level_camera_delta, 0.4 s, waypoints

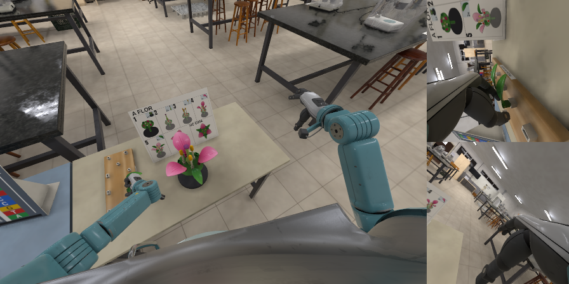R 295 391 425, -2 88 47, -5 -47 88, 96, tips 15 -12 123, 21 106 124, 4 106 125. L -403 719 258, -71 66 -23, 35 6 -93, 18, tips 15 -24 124, 15 -70 125, 7 -44 74. Base. Head -13 53. Camera 1537, 0 80 60, 100 0 0

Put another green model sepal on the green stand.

R500500500i500500500 L501511500500500500490t500494499i500504500m500500499 B500500500
